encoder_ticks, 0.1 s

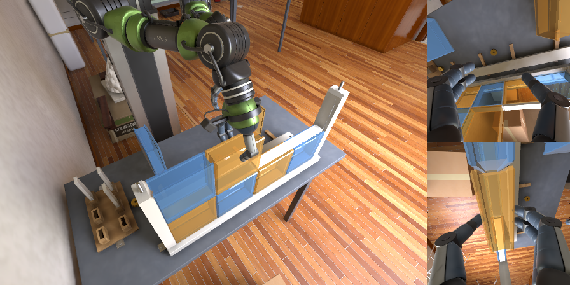R joints -23 33 63 -14 -64 -154, 664 5 308, -10 1 -100, -100 1 10, 48, tips 0 -34 145, 12 31 147, -12 31 147. L joints -19 -2 102 -33 -92 -96, 462 135 251, 2 -14 -99, 39 91 -12, 81, tips 0 49 145, 12 -48 147, -12 -49 147. Torso joints 835. Base. Camera 935 -214 706, -58 34 -74, 53 84 -3
1789,2418,2767,1889,1321,294,48,0,-34,145,12,31,147,-12,31,147,1830,2022,3208,1673,997,956,81,0,49,145,12,-48,147,-12,-49,147,835,0,0,2048

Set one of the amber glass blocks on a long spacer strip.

1789,2418,2796,1891,1292,289,57,0,-39,145,12,38,147,-12,37,147,1830,2022,3208,1672,996,956,81,0,50,145,12,-48,147,-12,-49,147,835,0,0,2048
